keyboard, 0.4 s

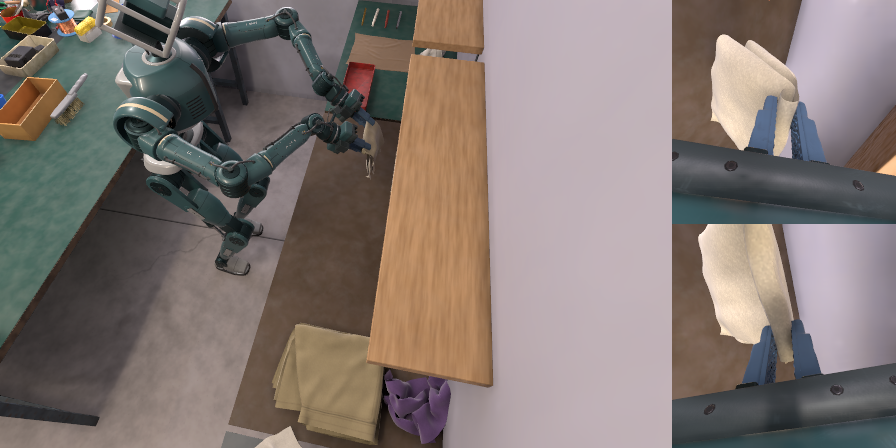R 99 927 875, 82 57 7, 57 -82 -10, 16. L 118 925 991, 77 57 -28, 57 -81 -10, 15. Base. Camera 1929, 0 85 53, 100 0 0

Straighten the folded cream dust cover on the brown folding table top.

R> d15 f11 s2 l1 x4 L> d15 f10 s2 l1 x4
